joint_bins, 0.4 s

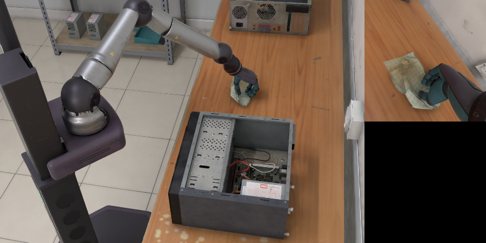R joints -29 74 -42 73 62 22 -12, 704 32 16, -9 3 -100, 94 -32 -10, 18, tips 15 30 124, 21 62 125, 4 64 125, -12 64 121, -28 66 109. Torso joints 693. Camera -205 -1105 1252, 35 63 -69, 84 -53 -7

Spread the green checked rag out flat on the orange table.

127 122 137 139 133 113 118 108 128 122 128 128 138 127 128 135 128 128 134 128 129 134 128 128
